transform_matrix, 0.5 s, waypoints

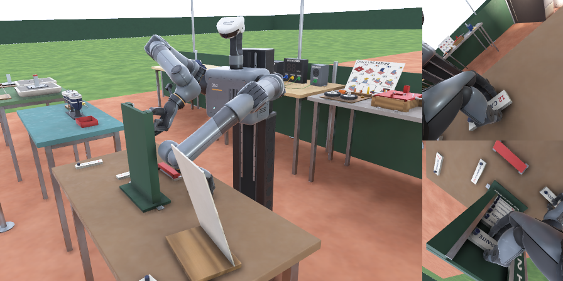R 631 -7 282, 95 -30 -1, -1 -1 -100, 28, tips 17 25 124, 26 69 124, 6 69 124, -14 43 56. L 548 192 17, -1 -1 -100, 95 -32 -1, 29, tips 16 -22 124, 25 -68 125, 6 -68 124, -13 -40 67. Base. Camera 1345 895 612, -73 -60 -34, -63 78 -3
right matrix: -0.297 -0.011 0.955 0.631 -0.955 -0.007 -0.297 -0.007 0.010 -1.000 -0.009 0.282; gripper: 0.028; thumb: 0.017 0.025 0.124; index: 0.026 0.069 0.124; middle: 0.006 0.069 0.124; ring: -0.014 0.043 0.056
left matrix: 0.316 0.949 -0.009 0.548 0.949 -0.316 -0.007 0.192 -0.010 -0.006 -1.000 0.017; gripper: 0.029; thumb: 0.016 -0.022 0.124; index: 0.025 -0.068 0.125; middle: 0.006 -0.068 0.124; ring: -0.013 -0.040 0.067
base: 0.000 0.000 0.000

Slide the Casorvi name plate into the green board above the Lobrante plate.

right matrix: -0.297 -0.013 0.955 0.632 -0.955 -0.005 -0.297 -0.007 0.009 -1.000 -0.011 0.279; gripper: 0.034; thumb: 0.017 0.022 0.124; index: 0.026 0.072 0.125; middle: 0.006 0.072 0.124
left matrix: 0.316 0.949 -0.011 0.548 0.949 -0.316 -0.006 0.192 -0.010 -0.009 -1.000 0.016; gripper: 0.013; thumb: 0.017 -0.037 0.121; index: 0.024 -0.061 0.123; middle: 0.006 -0.061 0.123; ring: -0.013 -0.040 0.061
